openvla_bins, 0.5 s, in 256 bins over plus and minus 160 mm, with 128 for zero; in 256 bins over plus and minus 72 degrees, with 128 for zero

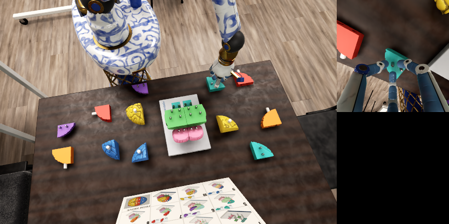R 227 -144 885, 3 38 92, -98 17 -4, 24, tips 0 -20 147, 17 10 146, -17 10 147. Base. Camera 1566, -3 -38 -92

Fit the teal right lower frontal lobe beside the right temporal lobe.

129 131 133 128 128 128 42 128 128 128 128 128 128 128 128 128 128 128 128
